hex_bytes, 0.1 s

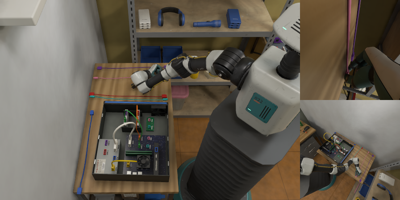R 79 1205 1080, 84 54 8, -6 -4 100, 0, tips 14 38 124, 15 60 126, 7 44 67, -10 40 60, -21 40 54. Base. Camera 1215, 0 81 59, 100 0 0

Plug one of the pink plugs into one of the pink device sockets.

7FB7F480A800800800FFF8008008008008008008008017EF80080C7F07FE8037F4800800800
